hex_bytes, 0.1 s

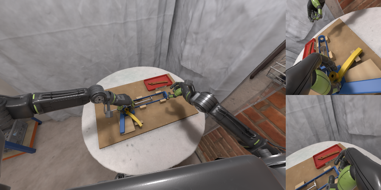R 148 478 399, -68 67 31, 42 1 91, 18, tips 17 24 106, 17 70 108, 6 44 74, -10 40 66, -22 39 59. L -95 560 320, 0 100 0, -90 0 -43, 32, tips 15 -23 124, 24 -70 125, 7 -70 125, -10 -40 65, -22 -39 59. Base. Head -9 52. Camera 625, 0 79 61, 100 0 0

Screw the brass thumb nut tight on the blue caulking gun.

800800800800800800CE18008008008008008008008008008008008008008008008047FE7FF7FF803640AAE800800800800800800800800800800800800800800800800800800800800
